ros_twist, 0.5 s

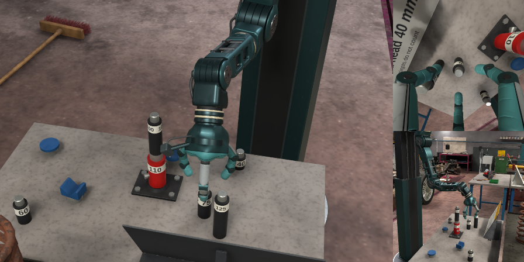R 510 42 116, 0 0 -100, -93 -37 0, 76, tips 0 -47 153, 40 23 153, -40 23 153. Base. Camera 1234 384 924, -68 -35 -64, -46 89 2

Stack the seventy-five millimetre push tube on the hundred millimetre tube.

twist: {linear: {x: 0.001, y: 0.000, z: -0.003}, angular: {x: 0.01, y: -0.01, z: 0.00}}
gripper: {position: 0.076}
thumb: {thumb_x: 0.000, thumb_y: 0.000, thumb_z: 0.000}
index: {index_x: 0.000, index_y: 0.000, index_z: 0.000}
middle: {middle_x: 0.000, middle_y: 0.000, middle_z: 0.000}
cmd_vel: {linear: {x: 0.000, y: 0.000}, angular: {z: 0.000}}
